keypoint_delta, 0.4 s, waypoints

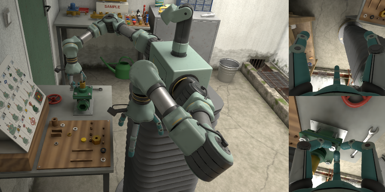R -333 854 1277, 9 99 -8, 14 7 99, 24, tips 0 -23 134, 15 11 132, -16 9 132. L 30 601 626, 0 100 0, -73 0 68, 142, tips 0 82 147, 71 -41 147, -71 -41 147. Base. Camera 967, 5 57 82, 100 -9 0

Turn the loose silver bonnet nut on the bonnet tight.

R518504475503500513499498486t500504498i502499500m501502500 L495500503500501499500500499 B500499499
